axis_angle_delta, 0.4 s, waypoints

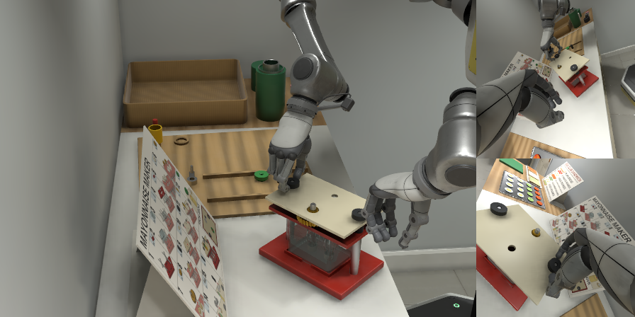R 663 14 157, 2 0 -100, 81 58 2, 22, tips 15 24 122, 17 77 124, 7 47 80, -11 43 71. L 654 359 248, 0 0 -100, -22 98 0, 14, tips 16 -35 134, 25 -66 135, 6 -66 135, -11 -66 131. Base. Camera 1283 1121 925, -36 -80 -49, -91 41 0

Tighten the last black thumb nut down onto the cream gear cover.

right position: 0.0 0.1 -0.1; rotation: 0.29 0.27 0.92 0.5; gripper: 1.5; thumb: 0.1 0.5 0.0; index: 0.0 -0.5 0.0; middle: 0.0 0.0 0.0; ring: 0.0 0.0 0.0
left position: 0.0 0.0 0.0; gripper: 1.4; thumb: 0.0 0.0 0.0; index: 0.0 0.0 0.0; middle: 0.0 0.0 0.0; ring: 0.0 0.0 0.0
base: 0.0 0.0 0.0
